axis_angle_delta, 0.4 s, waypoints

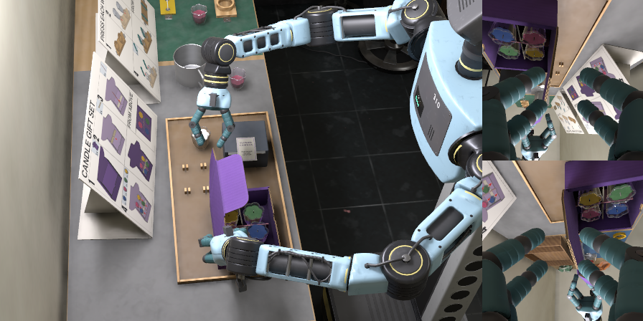R 601 -124 219, 16 62 -77, -97 23 -1, 32, tips 18 -24 131, 19 24 131, -19 24 131, -19 -24 131. L 610 177 219, 13 -63 -76, 98 19 1, 31, tips 18 24 131, 19 -24 131, -19 -24 131, -19 24 131. Base. Camera 722 1072 1663, -10 -61 -79, -99 13 2

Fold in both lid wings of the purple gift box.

right position: -0.2 1.7 -2.0; rotation: -0.01 -0.96 0.29 4.6; gripper: 0.8; thumb: 0.0 1.0 0.0; index: 0.0 -1.1 0.0; middle: 0.0 -1.1 0.0; ring: 0.0 1.1 0.0
left position: -1.2 -0.8 -1.1; rotation: 0.04 -0.96 0.27 4.9; gripper: 0.9; thumb: 0.0 -1.2 0.0; index: 0.0 1.2 0.0; middle: 0.0 1.2 0.0; ring: 0.0 -1.1 0.0
base: 0.0 0.0 0.0
